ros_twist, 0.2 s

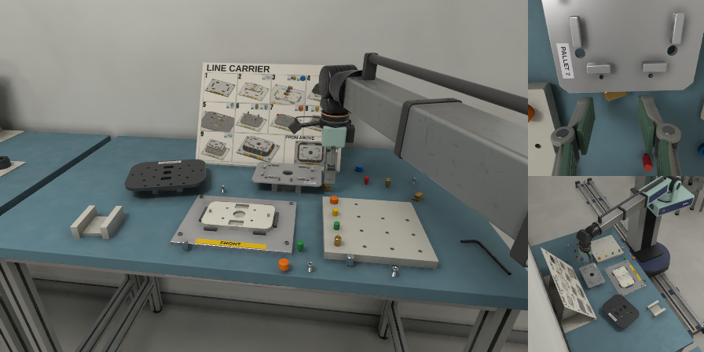R 325 -790 893, 0 0 -100, 0 -100 0, 41. Base. Camera 385 -22 1279, 12 -88 -46, -99 -14 0

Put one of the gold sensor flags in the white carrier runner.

twist: {linear: {x: -0.003, y: 0.004, z: -0.037}, angular: {x: 0.00, y: 0.00, z: -0.04}}
gripper: {position: 0.041}
cmd_vel: {linear: {x: 0.000, y: 0.000}, angular: {z: 0.00}}
